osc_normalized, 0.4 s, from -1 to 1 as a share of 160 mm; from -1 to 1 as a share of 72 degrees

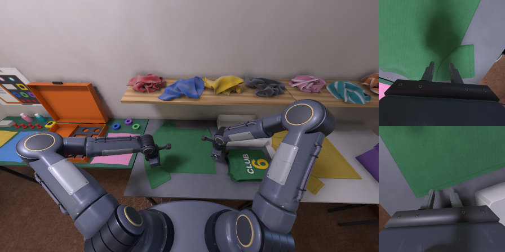R 446 -152 69, 10 4 -99, 96 -28 8, 36. L 392 183 73, 9 -5 -99, -97 -23 -8, 36. Base. Head 0 48. Camera 52 0 774, 67 0 -74, 0 -100 0

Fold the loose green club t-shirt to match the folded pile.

[-0.039, -0.014, -0.036, -0.037, 0.056, 0.160, 0.34, -0.145, 0.004, -0.042, 0.039, 0.061, -0.161, 0.34, 0.000, 0.000, 0.000, 0.000, 0.000]
